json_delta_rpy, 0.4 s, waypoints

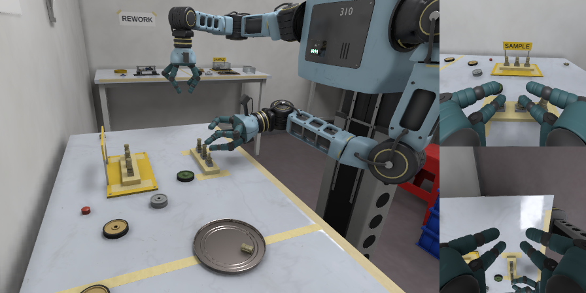R 409 -349 155, 1 0 -100, -100 3 -1, 34, tips 19 -25 110, 19 25 110, -19 20 131, -19 -19 131. L 413 -59 79, 98 -1 -22, 0 -100 3, 34, tips 19 25 110, 19 -25 109, -19 -19 131, -19 18 130. Base. Camera 647 564 343, -36 -85 -40, -93 37 4

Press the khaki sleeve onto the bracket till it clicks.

{"right": {"position": {"x": 3.6, "y": -0.2, "z": -1.1}, "rotation": {"roll": 0.0, "pitch": 0.2, "yaw": 0.0}, "thumb": {"thumb_x": 0.0, "thumb_y": -0.1, "thumb_z": 0.1}, "index": {"index_x": 0.0, "index_y": 0.2, "index_z": 0.1}, "middle": {"middle_x": 0.0, "middle_y": 0.2, "middle_z": -0.1}, "ring": {"ring_x": 0.0, "ring_y": -0.4, "ring_z": 0.0}}, "left": {"position": {"x": 17.1, "y": 15.9, "z": 41.1}, "rotation": {"roll": 2.4, "pitch": 3.2, "yaw": 0.0}, "thumb": {"thumb_x": 0.0, "thumb_y": 0.1, "thumb_z": 0.0}, "index": {"index_x": 0.0, "index_y": -0.2, "index_z": 0.1}, "middle": {"middle_x": 0.0, "middle_y": 0.3, "middle_z": 0.3}, "ring": {"ring_x": 0.0, "ring_y": 0.5, "ring_z": 1.1}}, "base": {"forward": 0.0, "left": -0.1, "turn_left": 0.0}}
